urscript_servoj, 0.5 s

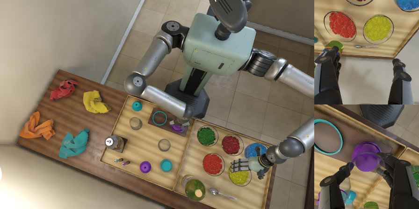R joints 100 14 -112 110 -68 3 66, 431 -23 100, 0 0 -100, -49 87 0, 64, tips 0 -42 144, 23 31 147, 0 40 147, -23 32 147. L joints 128 66 -124 110 -67 -3 42, 582 392 251, 42 0 -91, 0 100 0, 126, tips 0 76 145, 23 -74 147, 0 -74 147, -23 -74 147. Torso joints 808. Base. Camera 652 -85 1232, -25 -10 -96, -36 93 -1
servoj([1.7466, 0.2424, -1.9480, 1.9260, -1.1927, 0.0443, 1.1457]) # right
rq_move(126) # right
set_thumb([0.000, -0.042, 0.144]) # right
set_index([0.023, 0.031, 0.147]) # right
set_middle([0.000, 0.040, 0.147]) # right
set_ring([-0.023, 0.032, 0.147]) # right
servoj([2.2255, 1.1584, -2.1698, 1.9176, -1.1656, -0.0530, 0.7263]) # left
rq_move(0) # left
set_thumb([0.000, 0.076, 0.145]) # left
set_index([0.023, -0.074, 0.147]) # left
set_middle([0.000, -0.074, 0.147]) # left
set_ring([-0.023, -0.074, 0.147]) # left
set_torso([0.808])
set_base([0.000, 0.000, 0.0000])

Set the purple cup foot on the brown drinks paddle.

servoj([1.7376, 0.2389, -1.9527, 1.9173, -1.1863, 0.0357, 1.1397]) # right
rq_move(157) # right
set_thumb([0.000, -0.027, 0.143]) # right
set_index([0.023, 0.020, 0.144]) # right
set_middle([0.000, 0.030, 0.146]) # right
set_ring([-0.023, 0.020, 0.144]) # right
servoj([2.2252, 1.1589, -2.1701, 1.9169, -1.1652, -0.0528, 0.7247]) # left
set_base([0.000, 0.000, 0.0002])
